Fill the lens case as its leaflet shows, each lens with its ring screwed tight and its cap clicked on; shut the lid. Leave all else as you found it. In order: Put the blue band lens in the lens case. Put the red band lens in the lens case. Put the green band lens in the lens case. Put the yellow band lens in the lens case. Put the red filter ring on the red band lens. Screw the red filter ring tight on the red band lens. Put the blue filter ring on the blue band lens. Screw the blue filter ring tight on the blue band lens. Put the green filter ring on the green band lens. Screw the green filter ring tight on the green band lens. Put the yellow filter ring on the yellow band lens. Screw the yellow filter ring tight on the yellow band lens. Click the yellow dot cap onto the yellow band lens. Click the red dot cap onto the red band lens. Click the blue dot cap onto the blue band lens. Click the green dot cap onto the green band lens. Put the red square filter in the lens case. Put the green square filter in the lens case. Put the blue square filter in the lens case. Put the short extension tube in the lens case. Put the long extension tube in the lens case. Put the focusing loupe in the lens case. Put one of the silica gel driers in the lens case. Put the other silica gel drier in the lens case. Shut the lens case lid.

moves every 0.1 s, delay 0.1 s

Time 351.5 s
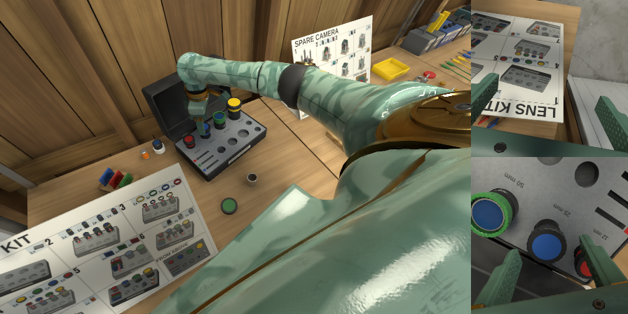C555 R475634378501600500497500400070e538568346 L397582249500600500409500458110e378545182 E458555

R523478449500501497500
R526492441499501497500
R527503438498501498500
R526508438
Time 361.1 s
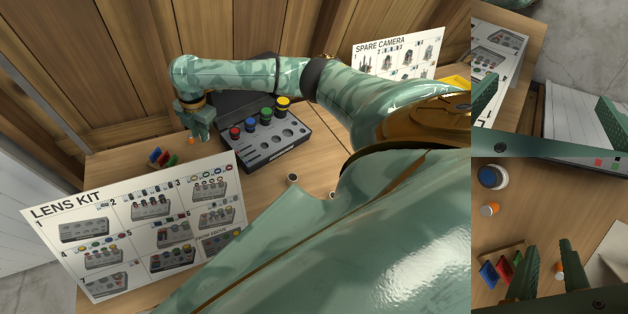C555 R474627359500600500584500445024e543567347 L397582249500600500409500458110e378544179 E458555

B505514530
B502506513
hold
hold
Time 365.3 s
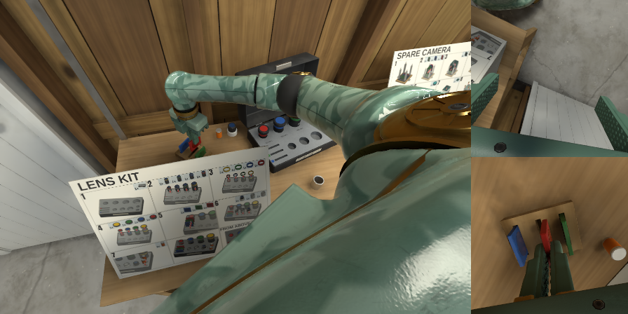C555 R471636366499600501579501439005e543571345 L397582249500600500409500458110e378544182 E458555

R564481500499509499500
R568485501499509499500
R570490501499509499500
R571493502499509500500
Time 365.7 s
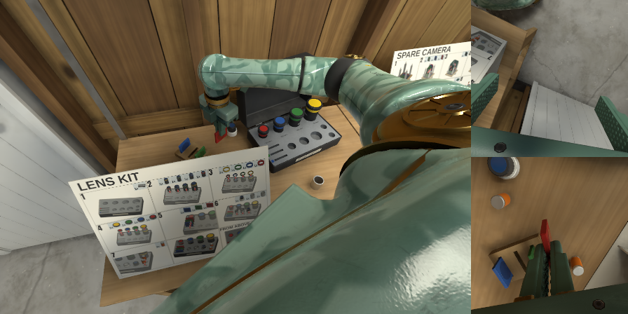C555 R496629367499600501571501429005e569563344 L397582249500600500409500458110e378544182 E458555

R571497502499511500500
R569503501499514500500
R559516500499517499500
R546527500499519499500
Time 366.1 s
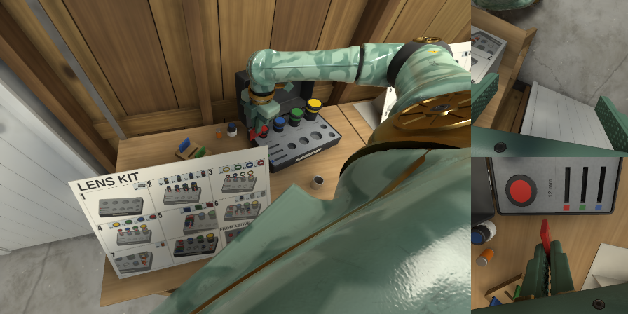C555 R525629367499600500557501418005e589552337 L396582249500600500409500458110e378544182 E458555

R526528501500513500500
R510521501500506500500
R502512500
hold
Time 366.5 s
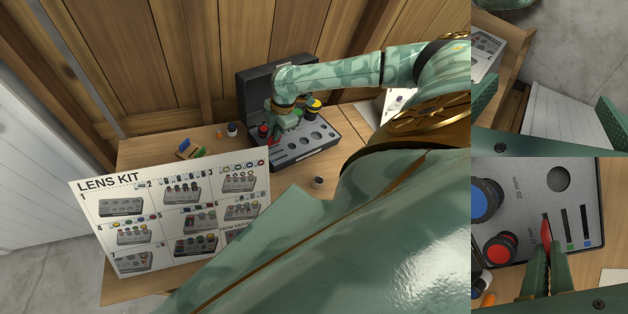C555 R534639367500600499543499410005e591553336 L397582249500600500409500458110e378544182 E458555

hold
R500499499
hold
R500502500
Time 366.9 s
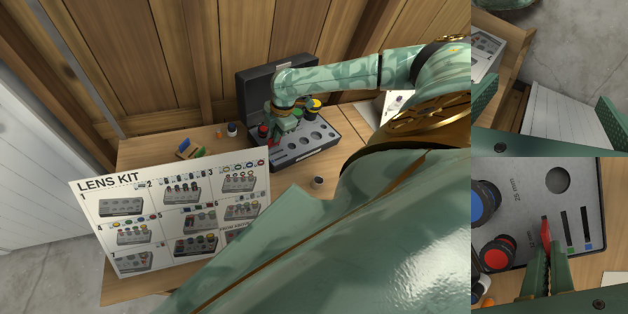C555 R534640367500600500544500410005e591553336 L397582249500600500409500458110e378544182 E458555

R501504501
R501505501
R501505501
R500505500
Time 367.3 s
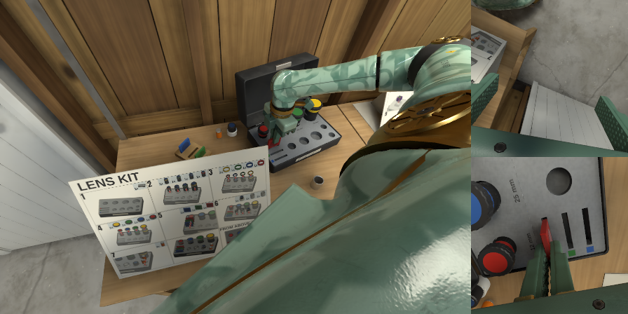C555 R535642368500600499544500410005e591554336 L397582249500600500409500458110e378544182 E458555

R500506500
R500506499
R500505499
R500505500
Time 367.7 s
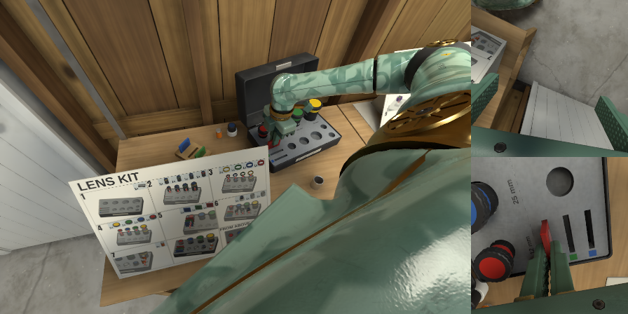C555 R534644368500600500544500410005e590555336 L397582249500600500409500458110e378544182 E458555

R500506500
R501506500
R501505499
R500505499
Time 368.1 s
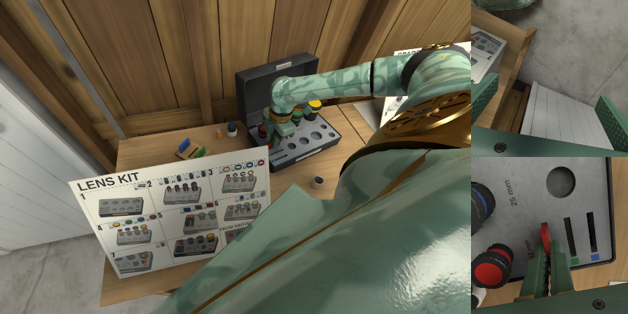C555 R535647368500600500544500410005e590556336 L397582249500600500409500458110e378544182 E458555

R500499500
hold
R500500500
hold
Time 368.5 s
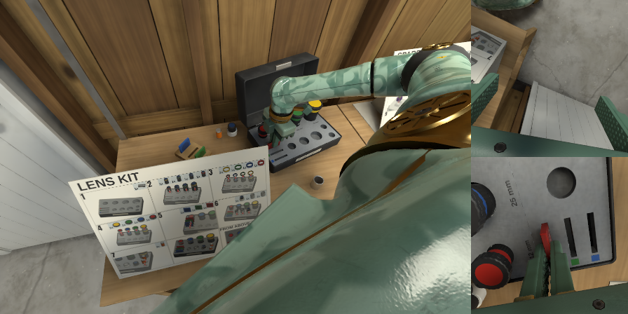C555 R535647368500600500544500410005e589556336 L397582249500600500409500458110e378544182 E458555

hold
hold
R500500500500500500515
R500500500500500500508
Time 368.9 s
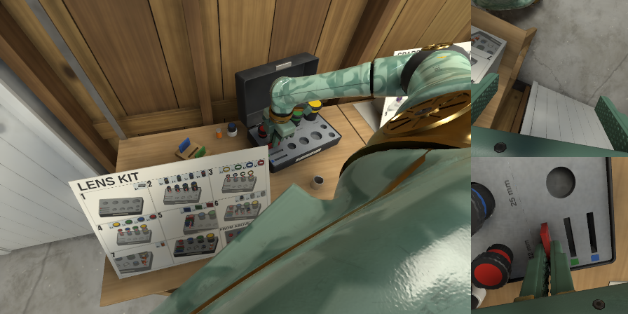C555 R535647368500600500544500410020e589557336 L397582249500600500409500458110e378544182 E458555

hold
hold
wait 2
R500496499
R499486499
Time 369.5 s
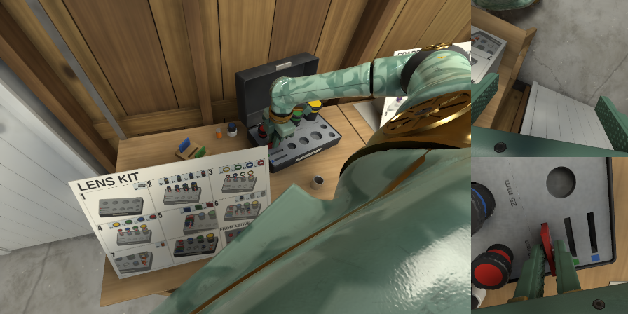C555 R535646368500600500544500410013e590556336 L397582249500600500409500458110e378544182 E458555

R494479499500498500500
R479480499500494500500
R462485498500491500504
R447490496500487500500
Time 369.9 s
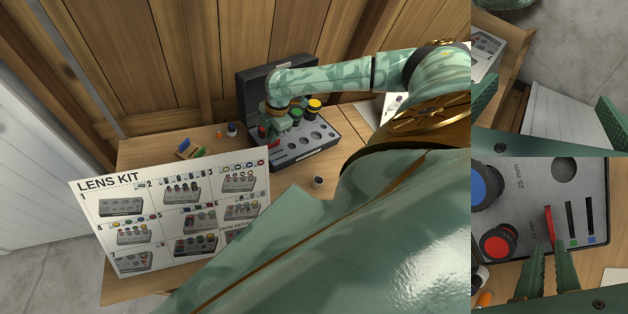C555 R526639367500600500550500413016e587557338 L396582249500600500409500458110e378544182 E458555

R439493495500485500500
R435494495500484500500
R434494496501484500507
R433494495501484500500
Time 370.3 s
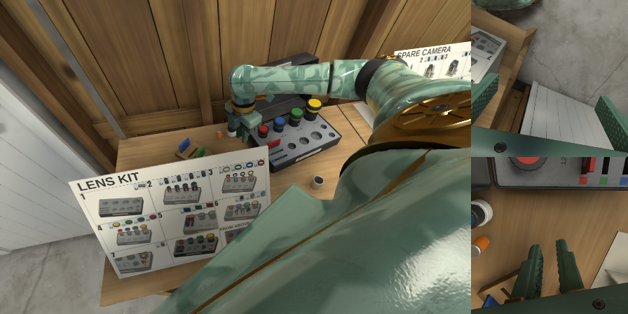C555 R500636366500600499568499427024e567567343 L397582249499600500409499458110e378544182 E458555

R435494495501484500500
R440496495500485501500
R452501496500488501500
R472509498501493500500
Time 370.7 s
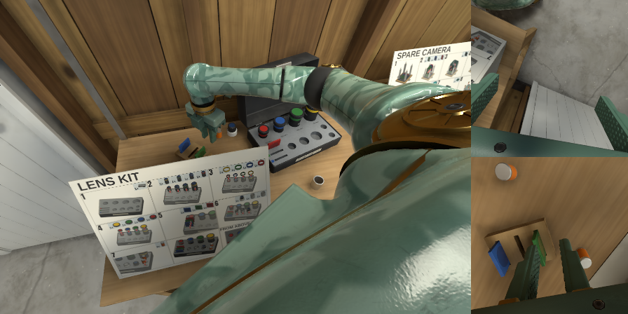C555 R475635364500600499582499443024e545572345 L397582249500600500409500458110e378544182 E458555

R490513499
R499510500
R501503500500500501500
hold
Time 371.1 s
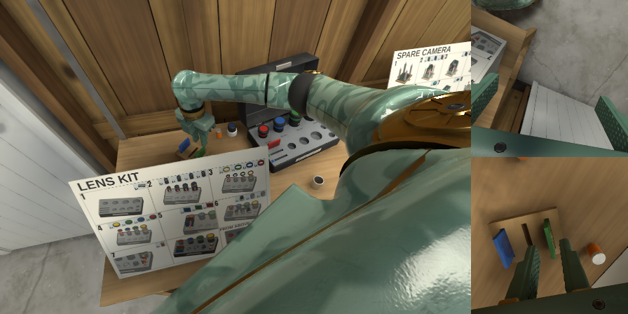C555 R472639364500600500583500445024e541574344 L397582249500600500409500458110e378544182 E458555

hold
R498510496
R495519493
R495525493
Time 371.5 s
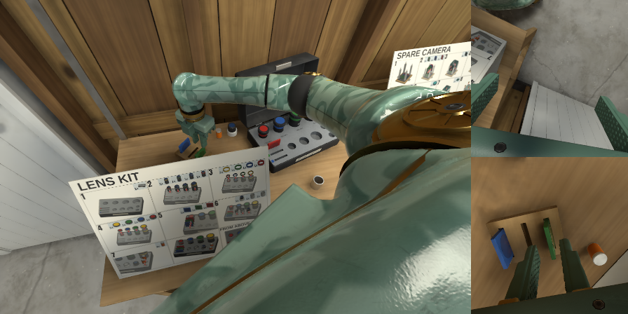C555 R471643362500600500583500445024e540575342 L397582249500600500409500458110e378544182 E458555

R497524496
R499520498
R501514500
R501507500
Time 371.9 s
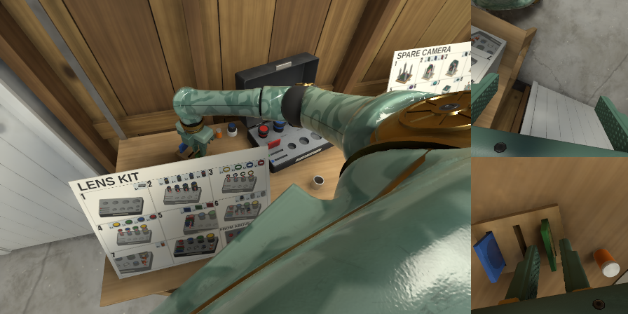C555 R471651361500600500583500445024e538579340 L397582249500600500409500458110e378544182 E458555

R500502499
hold
R500500500500500500476
hold
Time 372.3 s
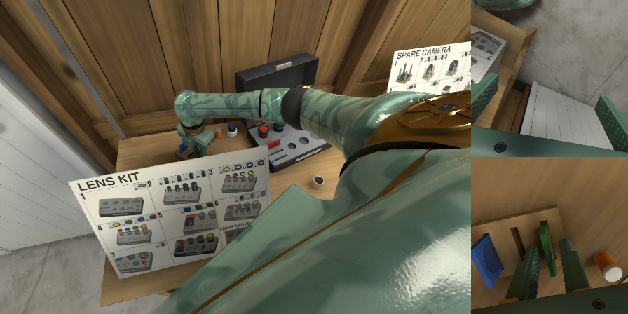C555 R471652361500600500583500445006e538580340 L397582249500600500409500458110e378544182 E458555

R500499500
hold
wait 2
R501488500
R504475499500502500500
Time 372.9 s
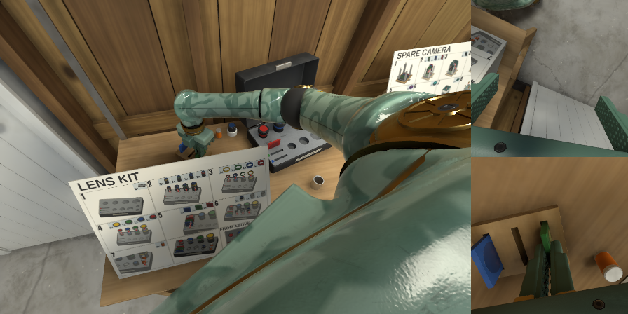C555 R471652361500600500583500445005e538579340 L397582249500600500409500458110e378544182 E458555

R516464498500513500500
R532460497500524500500
R546460497499530500500
R554464497499531500500
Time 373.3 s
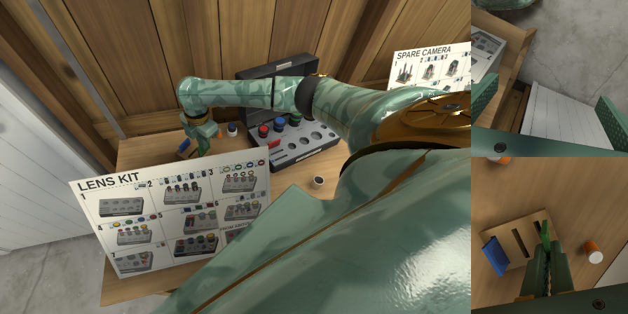C555 R479636361499600501569501427005e553571345 L397582249500600500409500458110e378544182 E458555

R559473498499527500500
R563481499499521499500
R566490501498514499500
R567496503498509499500
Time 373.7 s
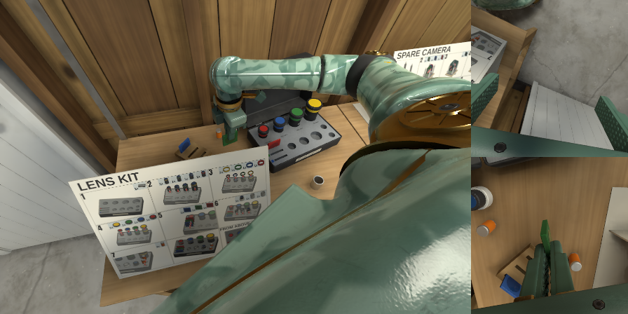C555 R504626360499600501540501408005e577560342 L397582249500600500409500458110e378544182 E458555

R566504503
R563512503500500500500
R551522502500495500500
R538529502500491500500
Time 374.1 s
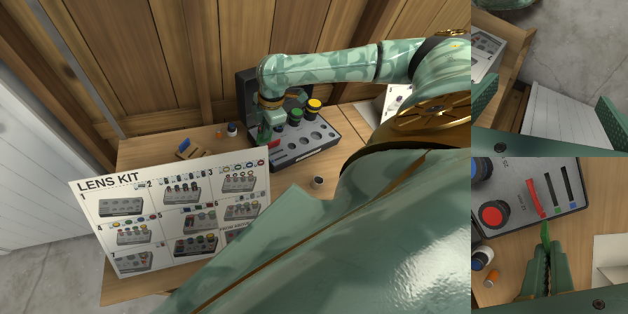C555 R530629361500600500536500407005e594548335 L397582249500600500409500458110e378544182 E458555

R521527501500493500500
R508520501500497500500
R502511500
hold
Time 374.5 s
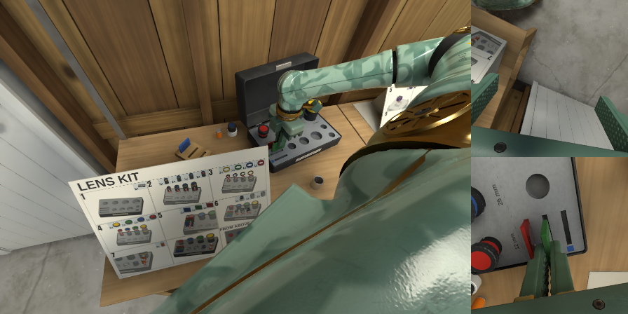C555 R538640362500600500544500410005e595549334 L397582249500600500409500458110e378544182 E458555

hold
hold
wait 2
R500502500
R500504501
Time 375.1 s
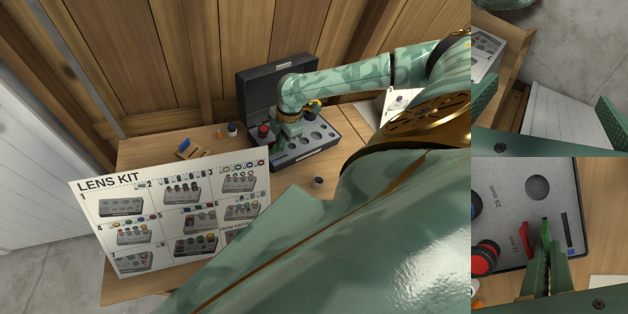C555 R538640362500600500544500410005e595549334 L397582249500600500409500458110e378544182 E458555

R500505501
R500505500
R500506500
R500506500
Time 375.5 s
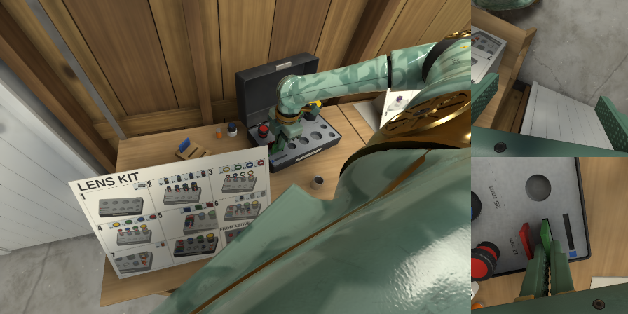C555 R538642362500600500544500410005e594551334 L397582249500600500409500458110e378544182 E458555

R500506499
R500505499
R500505500
R500505500
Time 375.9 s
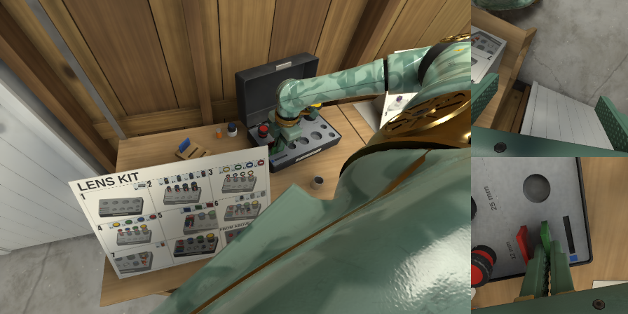C555 R538645362500600500544500410005e593552334 L397582249500600500409500458110e378544182 E458555

R500505500
R500505500
R500505500
R500500500
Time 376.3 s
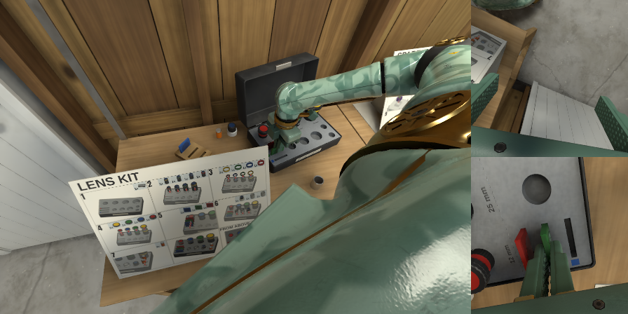C555 R538647362500600500543500410005e593554335 L397582249500600500409500458110e378544182 E458555

hold
hold
hold
hold
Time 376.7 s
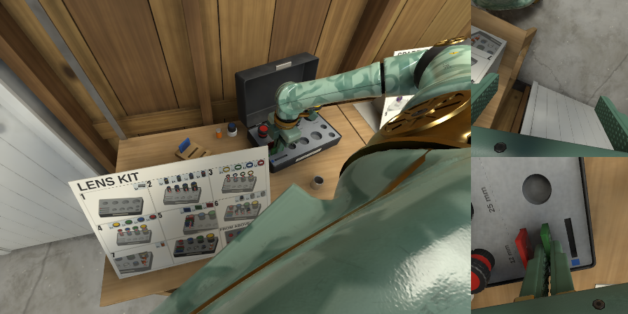C555 R538647362500600500544500410005e593553335 L397582249500600500409500458110e378544182 E458555

hold
R500500499500500500515
R500500499500500500508
hold
hold
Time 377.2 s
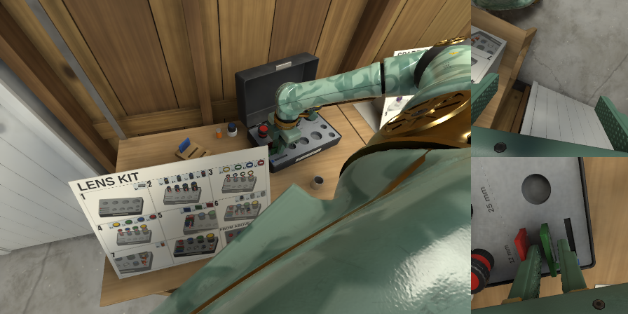C555 R538647362500600500544500410013e593553335 L397582249500600500409500458110e378544182 E458555

R500499500
hold
R500498500
R500491500
R499482500500499500500
R488480502500497500500
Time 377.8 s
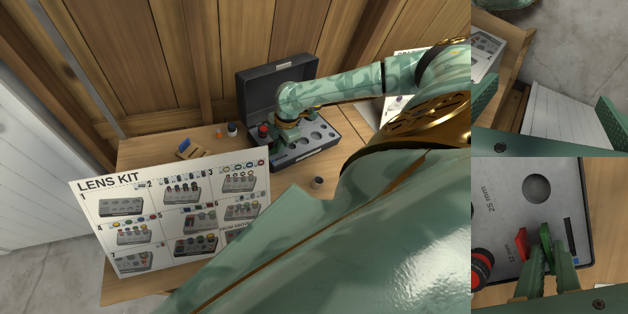C555 R537644362500600500544500410013e594551334 L397582249500600500409500458110e378544182 E458555

R473483504500495500500
R459489505500493500500
R451494507500491500504
R444496507500489500500
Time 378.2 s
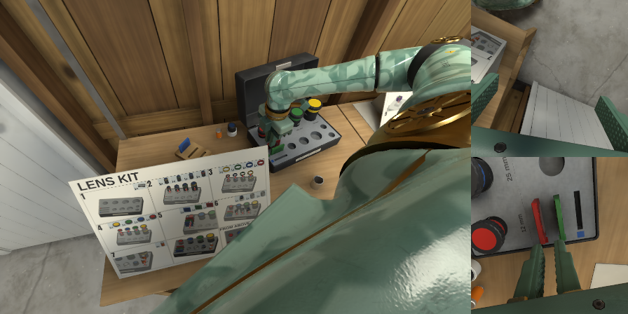C555 R525638364499600500551500414014e585558338 L397582249500600500409500458110e378544182 E458555

R440495508501488500500
R437495508501488500500
R438495509501488500504
R438495509501488500500
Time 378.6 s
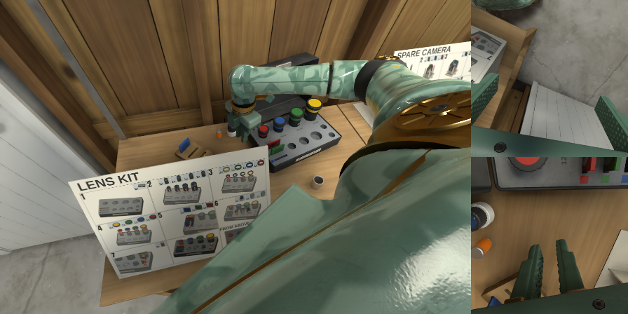C555 R500637367500600500565500424021e564568344 L397582249499600500409499458110e378544182 E458555

R438495509501488500503
R437495508501488500500
R438496508501489500500
R444499508501490500500
